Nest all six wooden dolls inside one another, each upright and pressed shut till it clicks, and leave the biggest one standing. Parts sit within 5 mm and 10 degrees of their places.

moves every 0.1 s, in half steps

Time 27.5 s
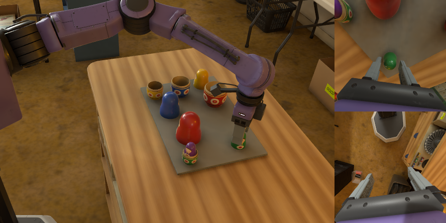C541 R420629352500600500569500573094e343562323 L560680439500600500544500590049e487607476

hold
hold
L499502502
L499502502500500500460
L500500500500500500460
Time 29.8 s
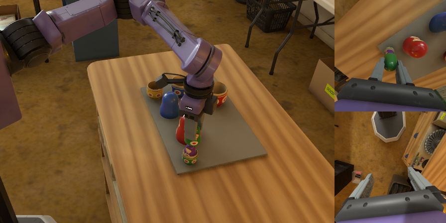C541 R420629352500600500569500573094e343562323 L525662422501600500544500590033e479605493

L496502498
hold
hold
L500516500
L500532500
L500546500
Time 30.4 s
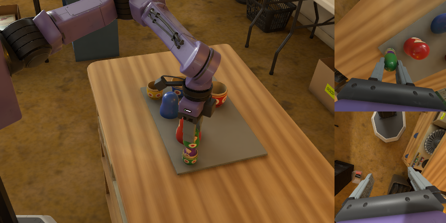C541 R420629352500600500569500573094e343562323 L524663422500600500544500590033e479605493

L500548500
L500542500
L500532500
L500524500
L500518500
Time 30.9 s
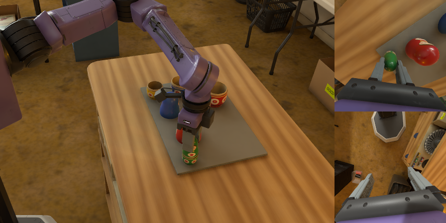C541 R420629352500600500569500573094e342562323 L524673422500600500544500590033e480607492

L500514500
L500514500
L500514500
L500514500
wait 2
L499488502
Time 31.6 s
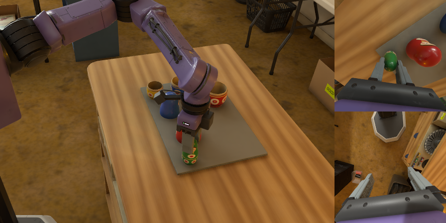C541 R420629352500600500569500573094e343562323 L524673422501600500544499590033e480607492

L498460505
L496422514
L491394525
L481386542e479522537
L474394563e479552543
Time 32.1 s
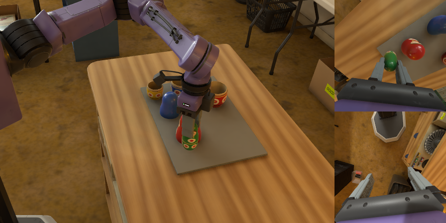C541 R420629352500600500569500573094e343562323 L523659425501600499544500590033e477607496

L468416587
L466438607
L461464618e452598553
L458484624e438584556
L456500629e422562562
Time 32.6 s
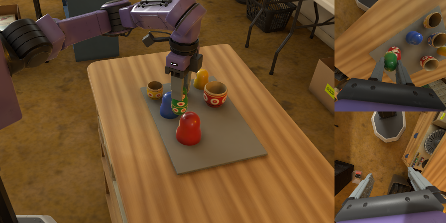C541 R420629352500600500569500573094e343562323 L515647445500600499545501590033e469627507

L456510629e410540565
L456518629e398526566
L454522628e392516561
L454526628e389512553
L454530624502500501500e386512546
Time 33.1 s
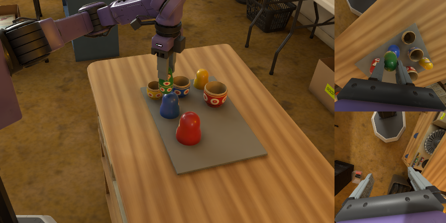C541 R420629352500600500569500573094e343562323 L506650472501600499544501590033e449634520

L457536617e391514535
L463540604e403518522
L473538576e429518512
L482534545e454516506
L491522520
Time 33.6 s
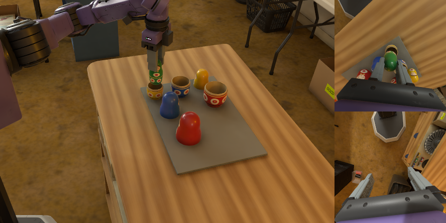C541 R420629353500600500569500573094e343562323 L499658491500600499544501590033e431638524

hold
hold
hold
L500514500
L501528498e492508499
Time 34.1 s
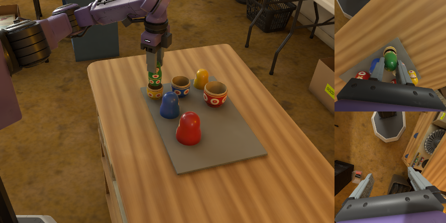C541 R420629352500600500569500573094e342562323 L499660492500600500544500590033e429639524

L501542498e488514497
L501548498e483510499
L500548500e483510499
L500544500e485506500
L500534500
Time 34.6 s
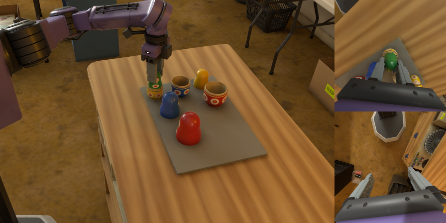C541 R420629352500600500569500573094e343562323 L499670491500600500544500590033e427641524

L500524500
L500514500
hold
hold
hold
hold
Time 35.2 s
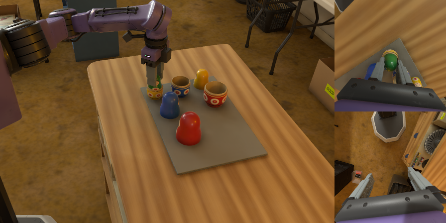C541 R420629352500600500569500573094e343562323 L499672491500600500544500590033e426642524

L500502500500500500525
hold
hold
hold
L500488500
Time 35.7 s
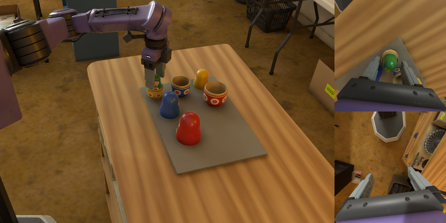C541 R420629352500600500569500573094e343562323 L499673491500600500544500590058e425642524

L502466501
L516442507
L540422518
L569428531
L597456543e582472488
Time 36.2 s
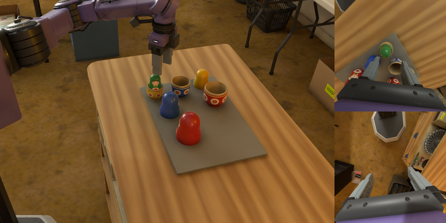C541 R420629352500600500569500573094e343562323 L506660495500600500544500590058e431634525

L615494551e589494478
L622524554e591514468
L622540554
L615544551
L598538546
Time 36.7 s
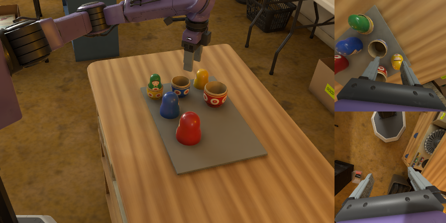C541 R420629352500600500569500573094e342562323 L531665505499600499544502590058e450634519

L572528534
L545518522
hold
hold
L501502503
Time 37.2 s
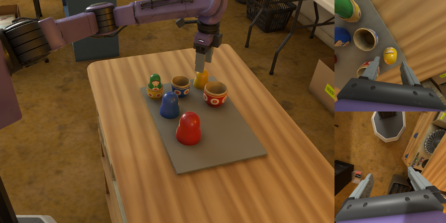C541 R420629352500600500569500573094e343562323 L538668509500600500544500590058e457632516

hold
hold
L501516498
L501530498
L501546498
L500550500
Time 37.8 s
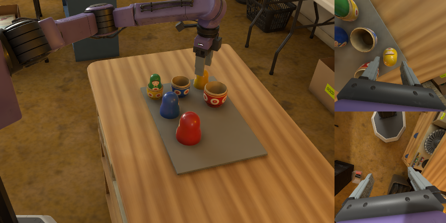C541 R420629352500600500569500573094e343562323 L538672509500600500544500590058e456633516

L500544500
L500534500
L500522500
L498514499
hold
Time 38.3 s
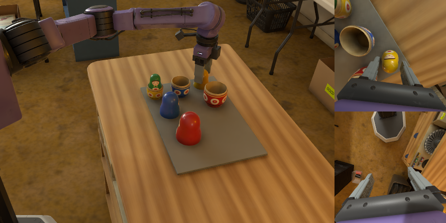C541 R420629352500600500569500573094e343562323 L539679509500600500544500590058e455635516

hold
L500500500
L500500500500500500460
L500498500500500500460
L500498500500500500460
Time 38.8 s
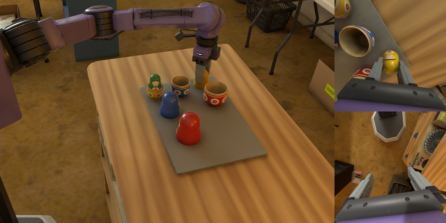C541 R420629352500600500569500573094e343562323 L538680509500600500544500590041e455635516

L500500500500500500490
L500500500500500500490
L500500500500500500490
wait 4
L498482499
L495462498
L485434494e498492504
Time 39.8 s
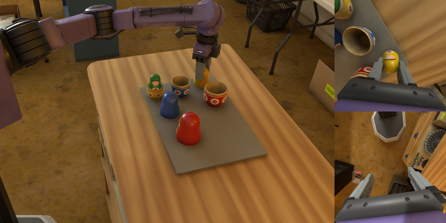C541 R420629352500600500569500573094e343562323 L538678509500600500544500590040e455634516

L471412487e492490508
L449406477e478492514
L427414468
L409432459
L398448455e430478535
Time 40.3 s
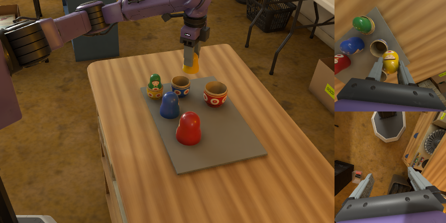C541 R420629352500600500569500573094e343562323 L526660503501600500544499590040e449633520

L388464450e424472534
L387474448e421472530
L391484449e424484523
L402490454
L424498464
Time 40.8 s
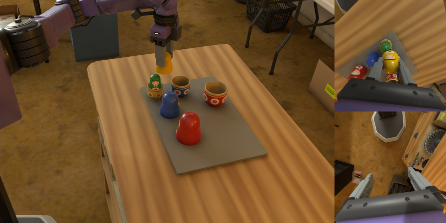C541 R420629352500600500569500573094e343562323 L504655493501600500544499590040e433630525

L449504477
L473506488
L487504494
hold
hold
hold
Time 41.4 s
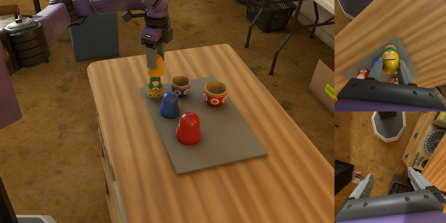C541 R420629352500600500569500573094e343562323 L499656491500600500544500590040e428629526

L498518499
L500536500
L500554500
L500560500
L498556499e491544491
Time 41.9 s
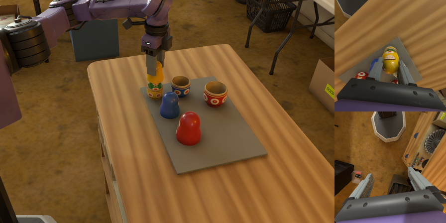C541 R420629352500600500569500573094e343562323 L499663491500600500544500590040e427634526

L498544499
L500532500
L500524500
L500518500
L500516500
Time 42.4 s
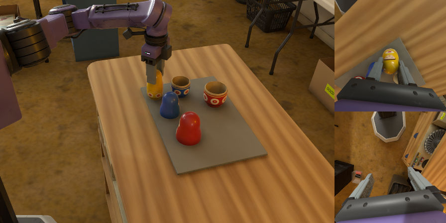C541 R420629352500600500569500573094e343562323 L499670491500600500544500590040e426640524

hold
L500514500
hold
hold
L500488500
L502462501
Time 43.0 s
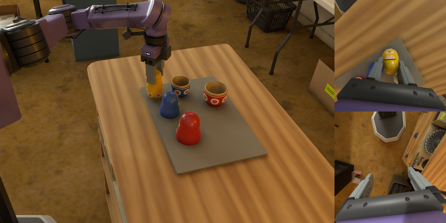C541 R420629352500600500569500573094e343562323 L499669491501600500544500590040e426640524

L507424503
L517398505e534432508
L541400507
L569424513
L590464518e573456489
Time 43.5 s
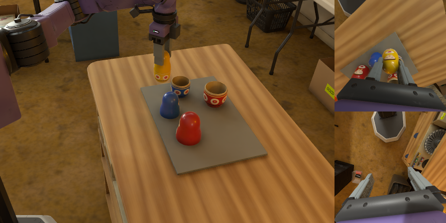C541 R420629352500600500569500573094e343561323 L506652493500600500544500590040e433628526

L594498520e571478483
L576516516e556498483
L552514512e539504487
L528508506e521504492
hold
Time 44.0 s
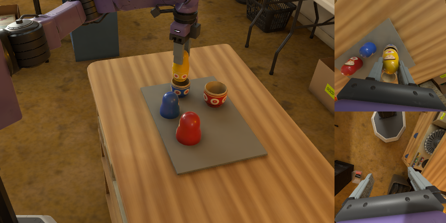C541 R420629352500600500569500573094e342562323 L519654496500600500544501590040e444625523

hold
L502500501
hold
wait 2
L498516499
L498532499
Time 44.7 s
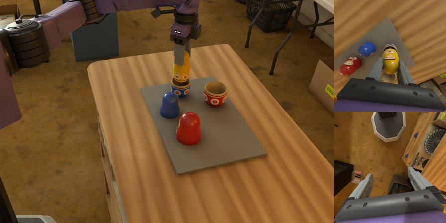C541 R420629352500600500569500573094e342562323 L520655496500600500544500590040e444626523

L498548499
L500554500
L500554500
L500552500
L500540500
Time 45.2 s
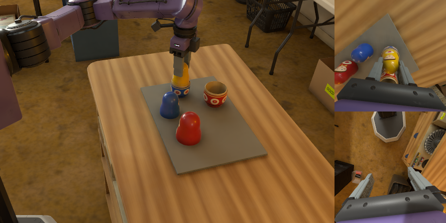C541 R420629352500600500569500573094e342562323 L520665496500600500544500590040e443630523

L498528499
L498516499
hold
L500502500
hold
hold
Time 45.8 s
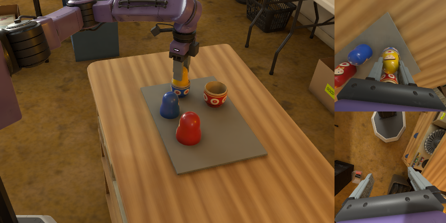C541 R420629352500600500569500573094e342562323 L520669496500600500544500590040e442631523

L500500500500500500526
hold
hold
L500500500
L500490500
L499470497
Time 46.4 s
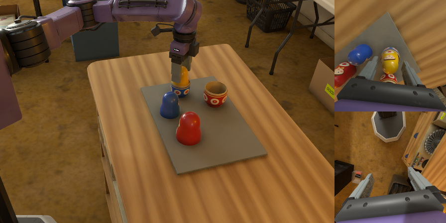C541 R420629352500600500569500573094e342562323 L520669496500600500544500590066e442631523

L496444489e512480499
L491418472e516468498
L480426445e519470496
L469464416
L463510401
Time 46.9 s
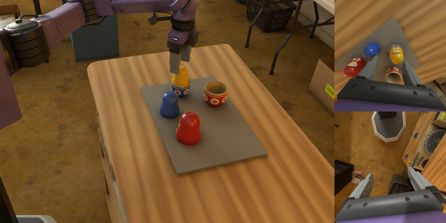C541 R420629352500600500569500573094e343562323 L517656488501600500544500590066e444626523

L464542399
L470552415
L478546440
L487530466
L494516484
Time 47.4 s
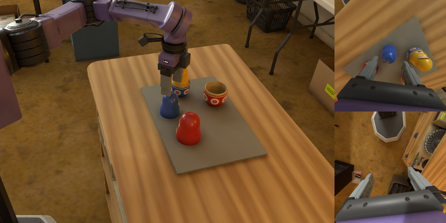C541 R420629352500600500569500573094e343561323 L512665472500600500544500590066e446626522

hold
hold
hold
L500516500
L500532500
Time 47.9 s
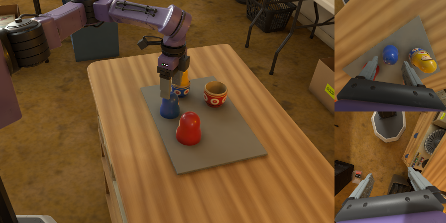C541 R420629352500600500569500573094e343561323 L511667472500600500544500590066e446627522

L500550500
L500556500
L500552500
L500538500500500500500
L500524500
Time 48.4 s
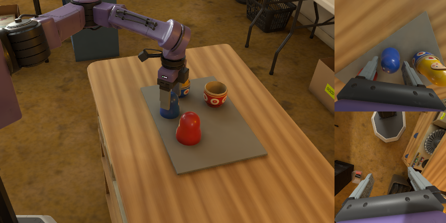C541 R420629352500600500569500573094e343561323 L511677472500600500544500590066e445629522

L498514499
hold
hold
L500502500
L500500500500500500460
L500500500500500500460
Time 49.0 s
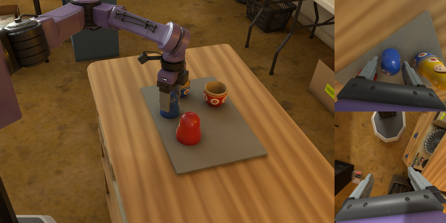C541 R420629352500600500569500573094e343561323 L511678472500600500544500590066e444629522

L500500500500500500460
L500500500500500500490
L500500500500500500490
L500500500500500500490
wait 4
L499482502
L499460502
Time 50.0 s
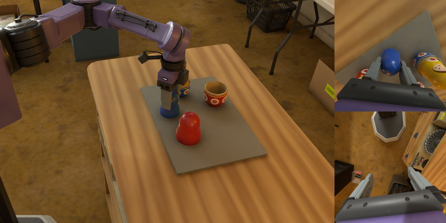C541 R420629352500600500569500573094e343561323 L511677472500600500544500590050e444629522

L500428504e507490499
L502402510
L508386521
L512384536
L523400561
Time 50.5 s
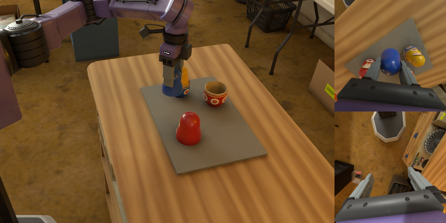C541 R420629352500600500569500573094e343562323 L513657476500600500544500590050e446625522

L530422581
L534450596
L534472596
L527492578
L518502552
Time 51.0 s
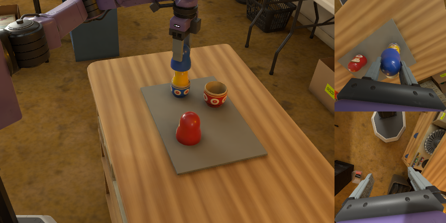C541 R420629352500600500569500573094e342562323 L519648493500600499544501590050e446623522

L509506528
hold
hold
hold
L500516500
L500532500e496522500
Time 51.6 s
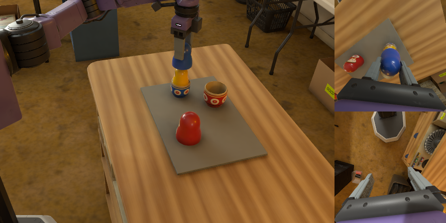C541 R420629352500600500569500573094e342562323 L520649496500600500544500590050e446623522

L500550500e494534499
L500560500e491532500
L500562500e488528501
L501558498e488524501
L500546500e494522499
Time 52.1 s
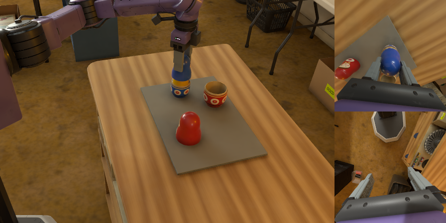C541 R420629352500600500569500573094e342562323 L520661496500600500544500590050e444629522

L500534500e494518499
L498524499e496516498
L498518499e498508499
L500516500e496508500
L500514500
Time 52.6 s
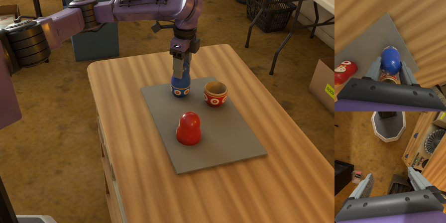C541 R420629352500600500569500573094e342562323 L520666496500600500544500590050e443632522

L500514500
hold
hold
hold
L502484501
L506454501
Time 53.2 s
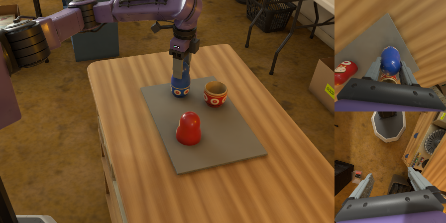C541 R420629352500600500569500573094e343562323 L520666496500600500544500590050e443632522

L520414494
L538388484
L568396471
L598422462
L618458456
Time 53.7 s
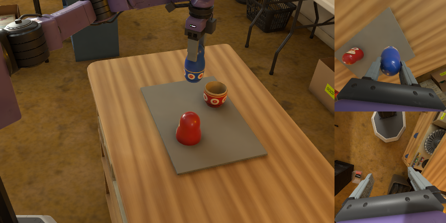C541 R420629352500600500569500573094e342562323 L532647492499600499544501590050e455622518

L618486456
L592506466
L558514478
L526512490
L511508496
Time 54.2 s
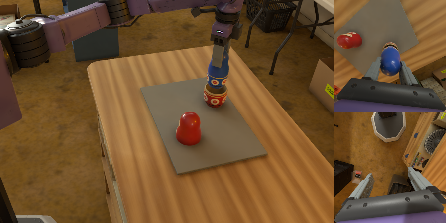C541 R420629352500600500569500573094e342562323 L547648486500600500544500590050e470619507

hold
hold
hold
hold
hold
L497516501
